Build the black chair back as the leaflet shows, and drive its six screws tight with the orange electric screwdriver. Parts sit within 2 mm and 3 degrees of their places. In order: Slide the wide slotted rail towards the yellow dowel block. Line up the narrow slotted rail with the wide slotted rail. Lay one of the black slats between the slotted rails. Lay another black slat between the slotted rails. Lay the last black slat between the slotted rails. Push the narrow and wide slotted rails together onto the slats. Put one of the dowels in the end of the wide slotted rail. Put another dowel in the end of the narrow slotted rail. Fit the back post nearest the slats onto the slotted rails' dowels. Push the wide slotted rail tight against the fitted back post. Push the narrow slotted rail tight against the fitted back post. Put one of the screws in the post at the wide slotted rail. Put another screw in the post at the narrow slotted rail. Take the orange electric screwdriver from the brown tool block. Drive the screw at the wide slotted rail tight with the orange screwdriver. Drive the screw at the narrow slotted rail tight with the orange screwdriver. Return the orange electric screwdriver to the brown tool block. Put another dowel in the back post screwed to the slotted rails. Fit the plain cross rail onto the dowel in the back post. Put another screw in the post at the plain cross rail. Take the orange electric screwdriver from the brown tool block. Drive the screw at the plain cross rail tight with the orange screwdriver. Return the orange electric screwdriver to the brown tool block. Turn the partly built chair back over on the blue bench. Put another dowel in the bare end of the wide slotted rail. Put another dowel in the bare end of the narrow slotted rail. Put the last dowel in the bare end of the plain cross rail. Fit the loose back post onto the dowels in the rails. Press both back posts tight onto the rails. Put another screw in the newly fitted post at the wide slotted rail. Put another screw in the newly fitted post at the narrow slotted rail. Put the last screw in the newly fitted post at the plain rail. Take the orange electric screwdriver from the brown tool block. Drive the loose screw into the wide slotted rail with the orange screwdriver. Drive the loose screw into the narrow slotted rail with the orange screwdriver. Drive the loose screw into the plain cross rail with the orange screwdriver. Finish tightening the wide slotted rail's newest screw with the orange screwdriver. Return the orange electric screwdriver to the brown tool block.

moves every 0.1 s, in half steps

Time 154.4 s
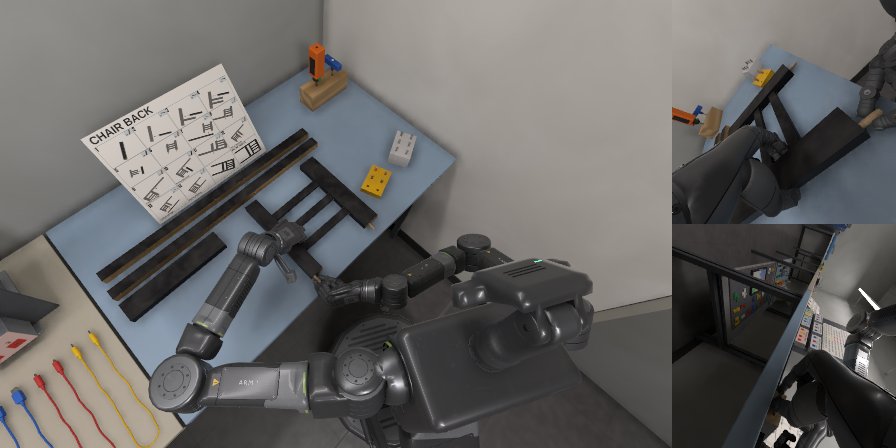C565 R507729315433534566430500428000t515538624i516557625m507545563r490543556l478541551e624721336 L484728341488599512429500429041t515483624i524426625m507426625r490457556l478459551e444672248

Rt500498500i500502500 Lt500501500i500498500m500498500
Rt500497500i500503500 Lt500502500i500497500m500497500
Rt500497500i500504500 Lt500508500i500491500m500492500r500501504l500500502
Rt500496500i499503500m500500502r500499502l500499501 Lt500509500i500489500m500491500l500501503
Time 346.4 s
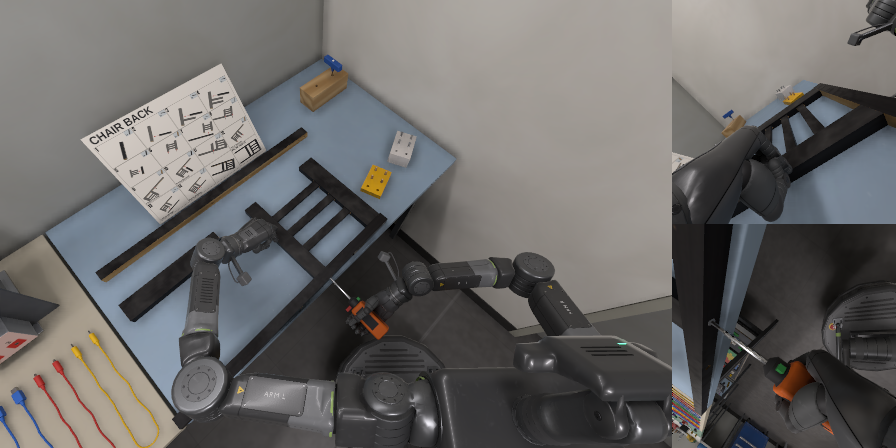C565 R530730285422502437495599509000t517542619i524557622m505545620r488549619l473563609e647700313 L472724343531593521436537432000t521456580i517449625m506457575r490460566l477461560e455668247

hold
hold
hold
hold
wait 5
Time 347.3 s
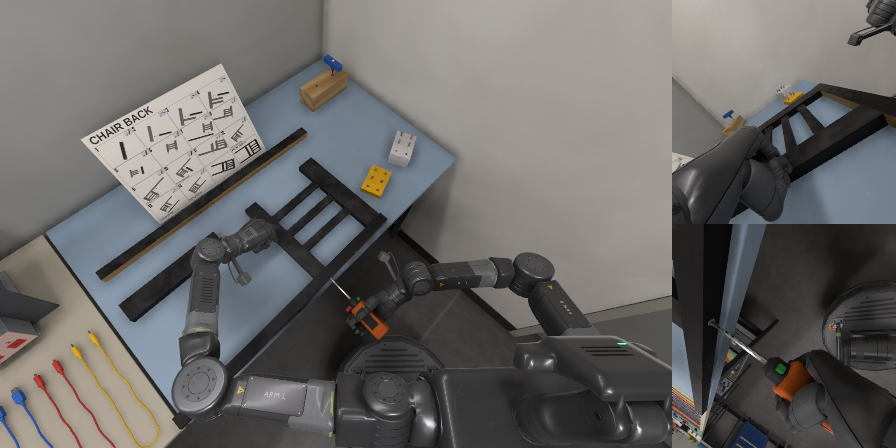C565 R530730285422502437495599509000t517542619i524557622m505545620r488549619l473563609e647700313 L472724343531593521436537432000t521456580i517449625m506457575r490460566l477461560e455668247

hold
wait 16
L513554489
L513556489
L513558489
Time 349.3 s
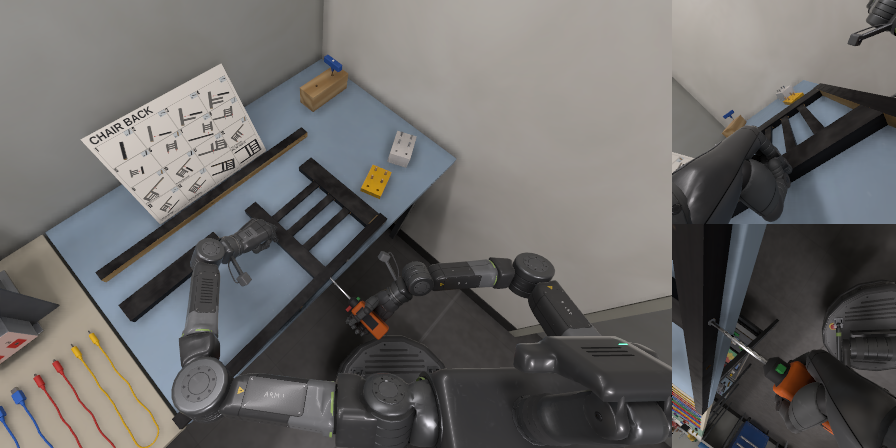C565 R530730285422502437495599509000t517542619i524557622m505545620r488549619l473563609e647700313 L472724343531593522437537432000t521456580i517449625m506457575r490460566l477461560e455668247

R487492516
hold
R485490517
R483490517 Li501506498
R482490520
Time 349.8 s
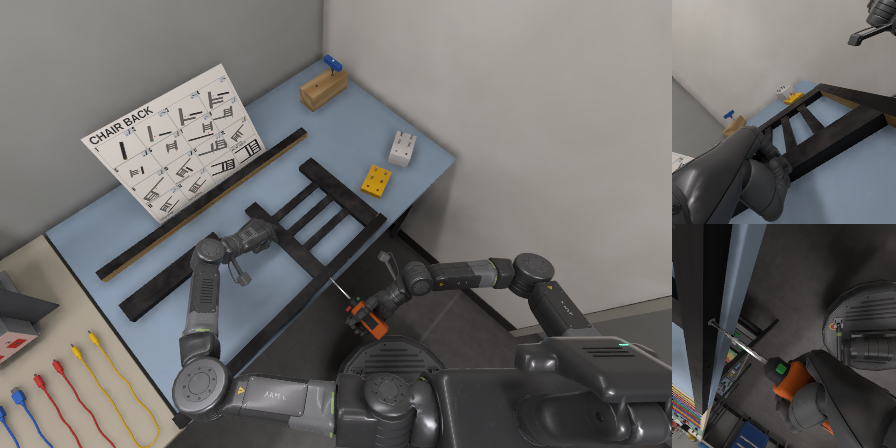C565 R530730285422502437495599509000t517542619i524557622m505545620r488549619l473563609e647700313 L472724343531593522437537432000t521456580i517449625m506457575r490460566l477461560e455668247

hold
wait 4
Li502507497
R487492516 L515556488
R492492512 L515552488
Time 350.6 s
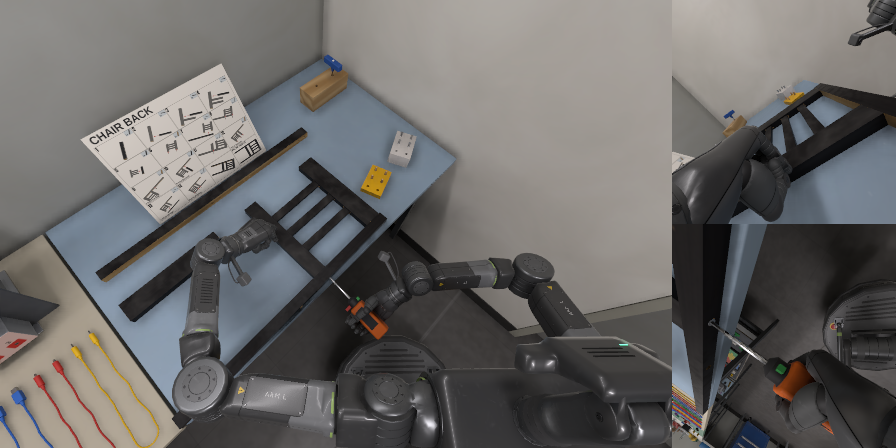C565 R530730285422501438495599509000t517542619i524557622m505545620r488550619l473563610e647700313 L472724343531593522437537432000t521456580i517449625m506457575r490460566l477461560e455668247

R497492508
R501492502
R503492501 L515552488
R503492501
